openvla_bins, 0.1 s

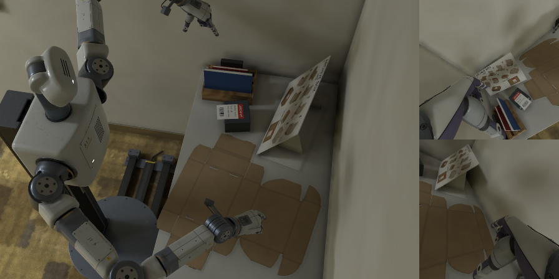R 141 302 1686, 17 45 88, 86 -50 9, 72, tips 15 -12 123, 15 105 124, 6 44 75, -10 40 66, -22 39 60. L -31 -391 1749, 5 51 86, -97 -17 16, 72, tips 15 12 123, 15 -105 124, 6 -43 74, -10 -40 66, -21 -39 59. Camera 1793, -3 -52 -85

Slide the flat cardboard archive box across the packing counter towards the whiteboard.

128 128 128 128 128 128 190 128 128 128 128 128 128 128 128 128 128 128 128 128 128 128 138 131 127 129 134 130 191 128 128 128 128 128 128 128 128 128 128 128 128 128 128 128
